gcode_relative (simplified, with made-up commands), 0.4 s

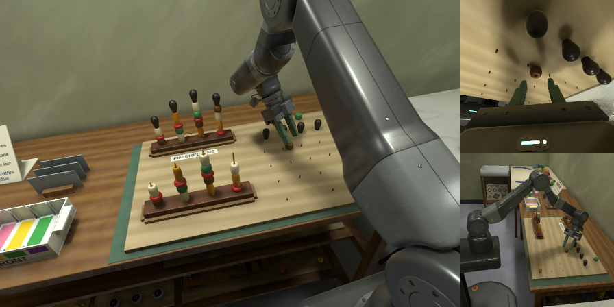R 618 -85 63, -41 -28 -87, 57 -82 -1, 42. Base. Camera 16 243 533, 77 -16 -61, -27 -96 -9

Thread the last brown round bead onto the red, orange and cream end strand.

G91 G1 X0.6 Y1.1 Z-9.8
